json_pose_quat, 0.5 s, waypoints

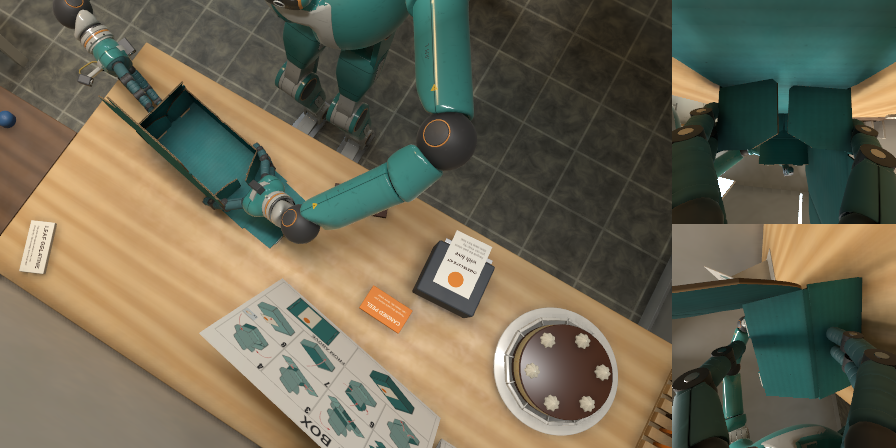R 470 -115 105, 25 92 -29, -15 -25 -96, 93, tips 0 -53 146, 12 54 147, -12 62 147. L 485 96 43, -11 -84 -54, 99 -15 3, 126, tips 0 79 143, 12 -75 146, -12 -74 146. Base. Camera 636 466 1105, -17 -13 -98, -57 82 -1
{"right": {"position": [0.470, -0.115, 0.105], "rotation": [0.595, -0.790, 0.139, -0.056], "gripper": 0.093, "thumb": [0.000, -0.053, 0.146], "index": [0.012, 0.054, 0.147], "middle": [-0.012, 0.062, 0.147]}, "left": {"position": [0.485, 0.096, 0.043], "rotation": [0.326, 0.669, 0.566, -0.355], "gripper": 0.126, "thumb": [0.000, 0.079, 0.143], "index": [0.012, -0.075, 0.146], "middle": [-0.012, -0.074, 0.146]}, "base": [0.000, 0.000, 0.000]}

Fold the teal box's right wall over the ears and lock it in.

{"right": {"position": [0.460, -0.112, 0.090], "rotation": [0.612, -0.779, 0.107, -0.086], "gripper": 0.073, "thumb": [0.000, -0.042, 0.146], "index": [0.012, 0.044, 0.147], "middle": [-0.012, 0.048, 0.148]}, "left": {"position": [0.483, 0.094, 0.039], "rotation": [0.322, 0.670, 0.567, -0.356], "thumb": [0.000, 0.081, 0.142], "index": [0.012, -0.080, 0.144], "middle": [-0.012, -0.079, 0.143]}}
